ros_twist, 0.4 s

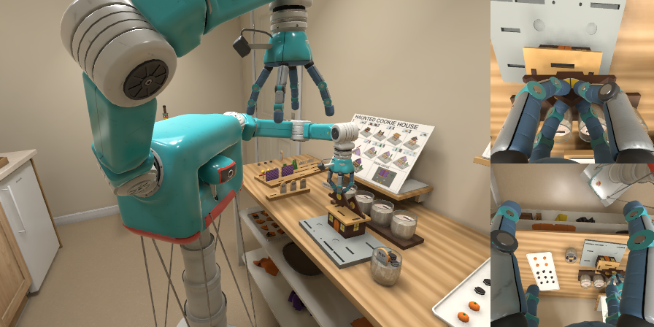R 372 -194 531, 0 0 -100, 0 100 0, 126, tips 0 -73 123, 72 0 123, 0 72 123, -72 0 123. L 475 247 178, 0 -1 -100, -100 7 0, 9, tips 0 11 123, 12 0 122, 0 -11 123, -12 0 123. Base. Camera 469 -662 598, -35 88 -33, 93 35 -5

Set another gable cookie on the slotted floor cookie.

right_twist: {linear: {x: 0.000, y: 0.000, z: 0.000}, angular: {x: 0.00, y: 0.00, z: 0.00}}
right_gripper: {position: 0.126}
right_thumb: {thumb_x: 0.000, thumb_y: 0.000, thumb_z: 0.000}
right_index: {index_x: 0.000, index_y: 0.000, index_z: 0.000}
right_middle: {middle_x: 0.000, middle_y: 0.000, middle_z: 0.000}
right_ring: {ring_x: 0.000, ring_y: 0.000, ring_z: 0.000}
left_twist: {linear: {x: 0.019, y: -0.023, z: -0.049}, angular: {x: 0.00, y: 0.01, z: -0.10}}
left_gripper: {position: 0.000}
left_thumb: {thumb_x: 0.000, thumb_y: 0.000, thumb_z: 0.000}
left_index: {index_x: 0.000, index_y: 0.000, index_z: 0.000}
left_middle: {middle_x: 0.000, middle_y: 0.000, middle_z: 0.000}
left_ring: {ring_x: 0.000, ring_y: 0.000, ring_z: 0.000}
cmd_vel: {linear: {x: 0.000, y: 0.000}, angular: {z: 0.000}}
